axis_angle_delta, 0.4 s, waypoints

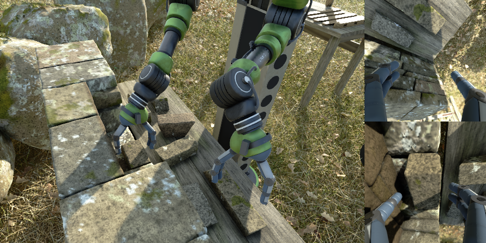R 482 138 803, 14 28 -95, -99 0 -14, 94, tips 0 -56 145, 12 55 147, -12 54 147. L 323 463 909, 23 27 -94, -43 89 15, 105, tips 0 62 146, 12 -60 147, -12 -60 147. Base. Camera 620 675 1389, -38 -65 -65, -88 46 5

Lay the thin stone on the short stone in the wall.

right position: -1.0 -6.2 6.0; rotation: -0.17 -0.79 0.59 24.1; gripper: 9.4; index: 0.0 0.0 0.0; middle: 0.0 0.1 0.0
left position: 1.3 -1.8 -6.0; rotation: 0.47 0.22 -0.86 24.3; gripper: 8.5; thumb: 0.0 -1.5 0.1; index: 0.0 1.2 0.1; middle: 0.0 1.2 0.1
base: -0.1 0.0 0.0
